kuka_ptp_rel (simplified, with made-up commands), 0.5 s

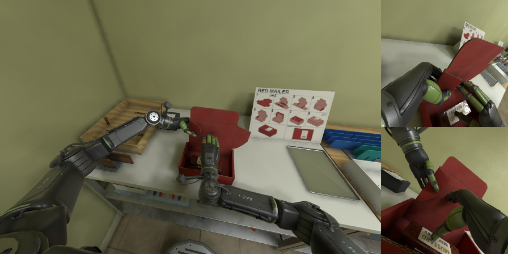R joints 43 19 -84 110 -40 -82 86, 501 18 101, 75 6 -65, 65 3 76, 96, tips 15 -10 123, 21 106 124, 4 107 125, -13 107 121, -28 105 102. L joints 57 40 -59 82 108 -45 27, 555 70 145, -29 -82 -49, -96 26 13, 18, tips 15 -29 123, 21 -61 124, 4 -63 124, -13 -61 122, -27 -63 110. Torso joints 453. Base. Camera 104 17 580, 74 14 -66, 18 -98 0

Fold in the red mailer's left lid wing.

R: SET_thumb({thumb_x -0.4, thumb_y 1.3, thumb_z 0.7})
L: PTP_REL {A1 -1.13, A2 2.22, A3 1.10, A4 1.42, A5 1.09, A6 -0.68, A7 -1.04}
L: GRIP(68.3)
L: SET_thumb({thumb_x 0.5, thumb_y 22.6, thumb_z 0.1})
L: SET_index({index_x 0.1, index_y -12.5, index_z 0.9})
L: SET_middle({middle_x 0.0, middle_y -11.6, middle_z 0.9})
L: SET_ring({ring_x -0.1, ring_y -15.0, ring_z 0.2})
L: SET_little({little_x -0.4, little_y -13.2, little_z -0.3})
